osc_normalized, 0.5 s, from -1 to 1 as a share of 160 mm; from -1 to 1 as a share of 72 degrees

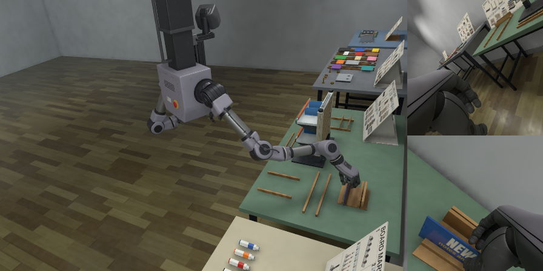R 484 -682 60, 0 -1 -100, 50 -86 1, 22, tips 15 28 124, 22 65 125, 5 65 126, -11 40 66, -27 38 60. L 352 305 84, 26 11 -96, -96 12 -24, 27, tips 15 -26 124, 22 -68 125, 5 -67 125, -11 -40 66, -27 -38 59. Base. Camera -662 -1440 1095, 40 78 -49, 86 -50 -10

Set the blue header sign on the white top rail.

[0.001, 0.003, -0.021, 0.000, 0.000, 0.000, 0.61, 0.000, 0.014, 0.000, 0.001, -0.012, 0.001, 0.000, -0.018, 0.000, 0.000, 0.000, 0.000, 0.000, 0.000, 0.000, 0.000, 0.000, 0.000, 0.000, 0.000, 0.000, 0.44, 0.000, 0.000, 0.000, 0.000, 0.000, 0.000, 0.000, 0.000, 0.000, 0.000, 0.000, 0.000, 0.000, 0.000, 0.000, 0.000, 0.000, 0.000]
